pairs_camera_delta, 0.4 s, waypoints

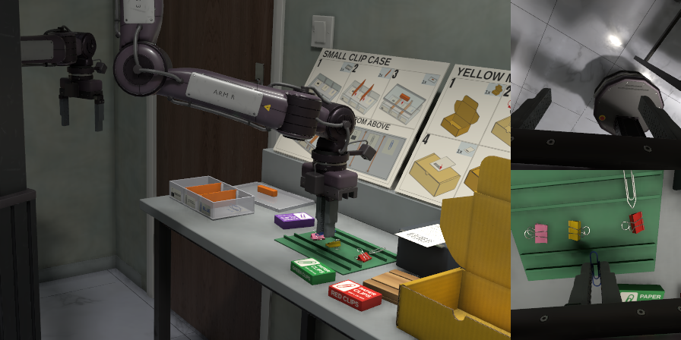R 134 113 1312, -3 97 24, 56 22 -80, 10. L -464 -123 1846, -4 97 24, 86 15 -48, 110. Base. Camera 1274, 4 -97 -24

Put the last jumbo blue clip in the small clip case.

R: position x=-106 y=-42 z=+106 rotation rx=+0.0 ry=-0.1 rz=+0.2 grip=-10 | L: position x=-1 y=+0 z=+1 rotation rx=-0.1 ry=+0.0 rz=-0.1 | base forward=+0 left=+0 turn_left=+0.0
